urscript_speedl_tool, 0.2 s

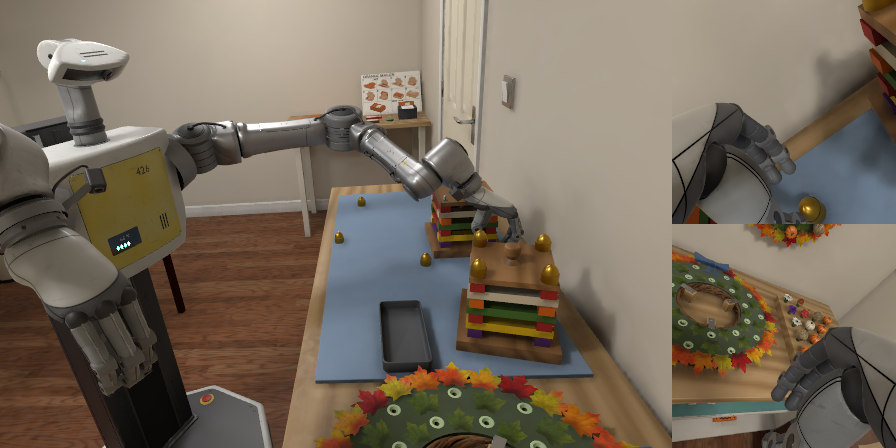R -249 298 351, 0 100 0, 79 0 -61, 30, tips 15 28 134, 25 73 135, 7 74 135, -11 74 132. L 317 481 858, 0 100 0, -100 0 6, 36, tips 14 -24 134, 25 -77 135, 6 -77 135, -12 -78 131. Base. Camera 558, -3 42 91, 100 8 0

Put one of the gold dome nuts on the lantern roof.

speedl(in_tool([0.000, 0.000, 0.000, 0.00, 0.00, 0.00]), a=5) # right
rq_move(181) # right
set_thumb([0.000, 0.000, 0.000]) # right
set_index([0.000, 0.000, 0.000]) # right
set_middle([0.000, 0.000, 0.000]) # right
set_ring([0.000, 0.000, 0.000]) # right
speedl(in_tool([0.002, 0.005, 0.002, 0.00, 0.00, 0.00]), a=5) # left
rq_move(165) # left
set_thumb([0.000, 0.000, 0.000]) # left
set_index([0.000, 0.000, 0.000]) # left
set_middle([0.000, 0.000, 0.000]) # left
set_ring([0.000, 0.000, 0.000]) # left
set_base([0.000, 0.000, 0.00])
